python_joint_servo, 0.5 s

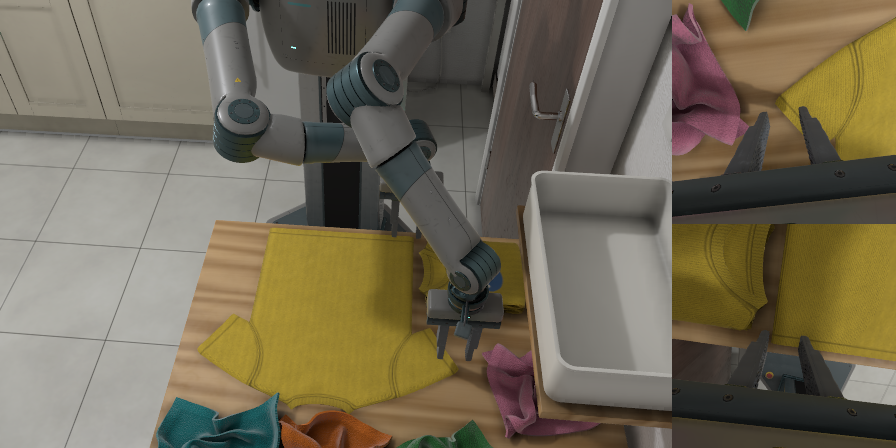R joints 78 -18 -105 93 -102 80 -74, 361 237 45, 0 0 -100, 12 -99 0, 42. L joints 100 -14 134 85 -108 -51 -53, 653 372 44, 0 0 -100, 13 -99 0, 42. Torso joints 724. Base. Camera 1395 308 1184, -66 -15 -74, -21 98 -1
right.servo_j([1.368, -0.309, -1.824, 1.630, -1.781, 1.397, -1.284])
right.gripper.move(0.042)
left.servo_j([1.752, -0.251, 2.343, 1.478, -1.878, -0.882, -0.919])
left.gripper.move(0.042)
torso.move(0.724)
base.move(0.000, 0.000, 0.000)

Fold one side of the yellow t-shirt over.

right.servo_j([1.335, -0.320, -1.857, 1.603, -1.808, 1.374, -1.288])
left.servo_j([1.703, -0.242, 2.340, 1.419, -1.870, -0.876, -0.889])
